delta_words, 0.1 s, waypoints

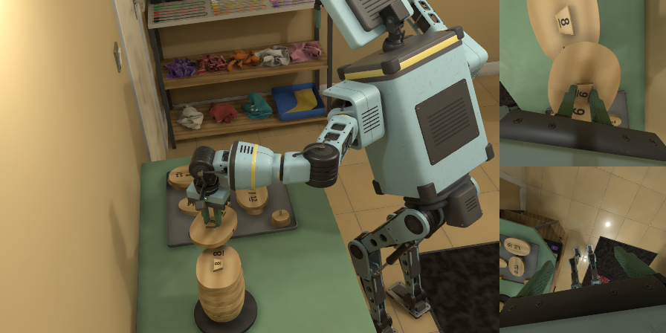R 236 933 2088, 0 100 0, 79 0 61, 110. L -194 1126 1210, 0 100 0, -93 0 38, 25. Base. Camera 1395, -5 61 79, 100 8 0

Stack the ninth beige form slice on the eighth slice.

R up 1 tipaway 0 L right 2 up 4 near 32 ccw 11 close 25
